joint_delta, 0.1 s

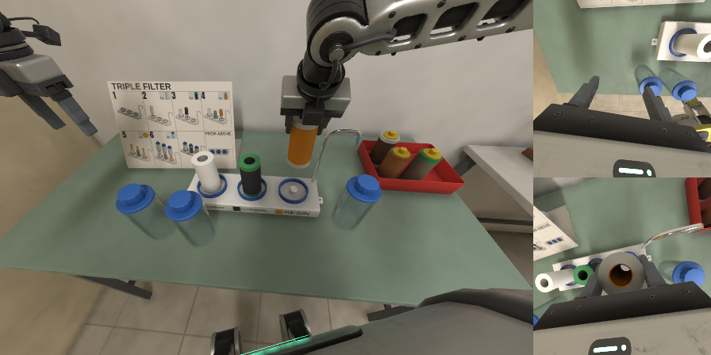R joints 127 42 -115 119 -92 78 92, 446 -173 267, 41 -12 -90, -29 -96 0, 59. L joints 110 46 -98 74 -79 100 0, 518 307 292, 0 0 -100, -46 -89 0, 77. Torso joints 419. Base. Head -12 48. Camera 117 -16 491, 66 -14 -74, -21 -98 0

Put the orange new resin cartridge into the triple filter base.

R437493460524412455558490 L500501500502500500501500 B500500500
